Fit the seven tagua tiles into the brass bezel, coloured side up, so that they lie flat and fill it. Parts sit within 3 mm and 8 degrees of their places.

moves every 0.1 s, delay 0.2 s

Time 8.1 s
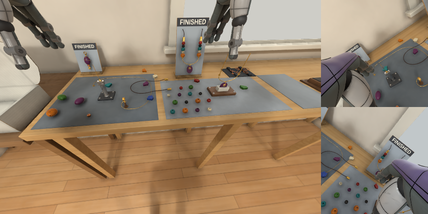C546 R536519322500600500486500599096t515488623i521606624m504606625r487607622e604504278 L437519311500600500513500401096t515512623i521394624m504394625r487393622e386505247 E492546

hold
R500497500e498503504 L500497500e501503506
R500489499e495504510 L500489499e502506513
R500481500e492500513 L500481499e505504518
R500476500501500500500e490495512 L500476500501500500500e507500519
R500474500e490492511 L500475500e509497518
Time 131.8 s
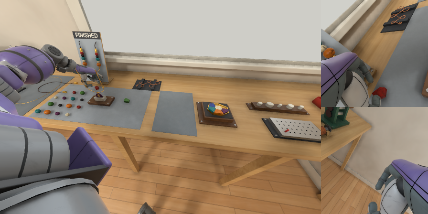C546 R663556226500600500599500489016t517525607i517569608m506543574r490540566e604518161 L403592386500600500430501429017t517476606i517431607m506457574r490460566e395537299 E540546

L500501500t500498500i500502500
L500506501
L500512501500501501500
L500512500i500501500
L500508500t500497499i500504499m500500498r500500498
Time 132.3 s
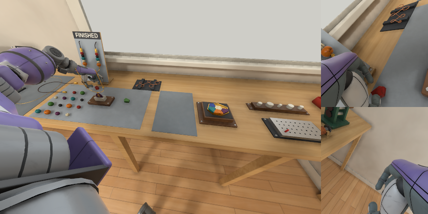C546 R663556226500600500599500489016t517525607i517569608m506543574r490540566e604518161 L403595386500600500430500429015t517474606i517432607m506457574r490460566e395537300 E540546

Lt500499500i500500501m500500501r500500501
L500501500t500501500i500499500m500500501r500500501
Lr500500501
Lt501496500i501505500
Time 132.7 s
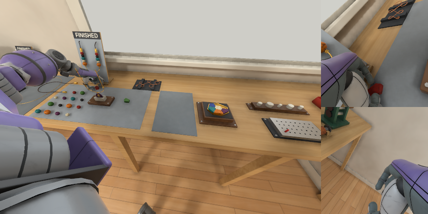C546 R663556226500600500599500489016t517525607i517569608m506543574r490540566e604518161 L402597386499600500429500429014t517473606i517433608m506457574r490460566e396537300 E540546

Li500505500
Li500505500
Lt500498500i500505500
Li501505500
Lt500502500i500501500
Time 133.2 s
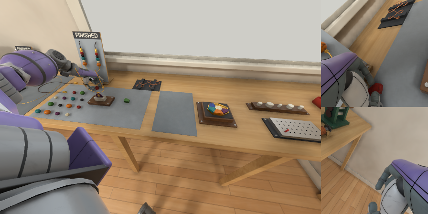C546 R663556226500600500599500489016t517525607i517569608m506543574r490540566e604518161 L402597386500600500430500429007t518469606i518439608m506457574r490460566e396537300 E540546

Lt500499499i500502498m500500499r500500499
Lt500498499i500502498m500500497r500500497
Lt500496499i500504499
Li501504499m500500497r500500497
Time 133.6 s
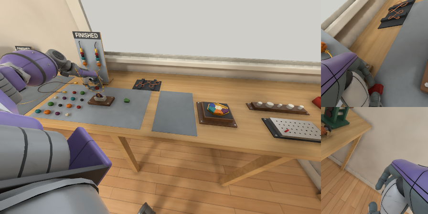C546 R663556226500600500599500489016t517525607i517569608m506543574r490540566e604518161 L402597386499600500429500429006t518469606i518439607m506457572r490460564e396537300 E540546

Lt500496498i501505498m500500497r500500497
Lt500495498m500500497r500500497
Lt500495497i501506497m500500497r500500497
L500498500
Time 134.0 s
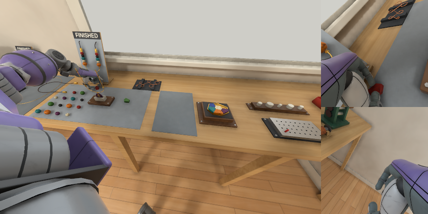C546 R663556226500600500599500489016t517525607i517569608m506543574r490540566e604518161 L402596386500600500430500429006t518469607i518439608m506457569r490460561e396537300 E540546

L500494500i501507497m500500497r500499497
L504479500
L509457500500499500500m500500497
L520448499500497500500m500499498r500499499
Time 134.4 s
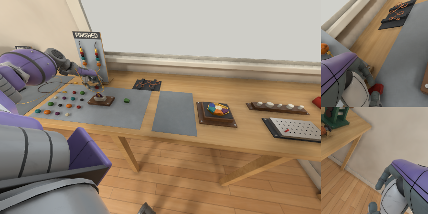C546 R663556226500600500599500489016t517525607i517569608m506543574r490540566e604518161 L403592386500600500429500429006t518469607i518439608m506457566r490459558e395537299 E540546

L536452498500495500500
L551466497499494500500
L560484496499493500500m500499499r500499499
L566496495500492499500
